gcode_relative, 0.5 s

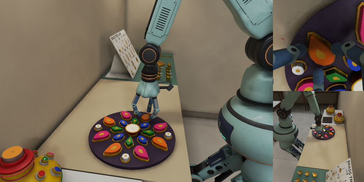R 354 -17 801, 0 0 -100, 28 96 1, 42, tips 0 -28 146, 26 14 147, -26 15 146. Base. Camera 330 641 1209, 10 -90 -43, -99 -12 3

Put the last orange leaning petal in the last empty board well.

G91 G1 X-0.1 Y-35.0 Z77.8 A0.0 B0.0 C0.0 S48.5
M100 (thumb) 0.0 -1.2 0.0
